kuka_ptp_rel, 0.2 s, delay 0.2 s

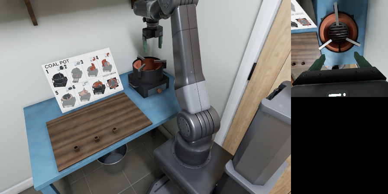R joints 16 34 63 0 83 -11, 577 -213 1066, 0 -1 -100, -8 -100 1, 95. Torso joints 421. Base. Camera -175 407 1473, 63 -46 -62, -61 -79 -3

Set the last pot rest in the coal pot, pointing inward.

PTP_REL {A1 0.57, A2 -2.39, A3 2.68, A4 0.07, A5 0.01, A6 -0.61}
GRIP(110.0)
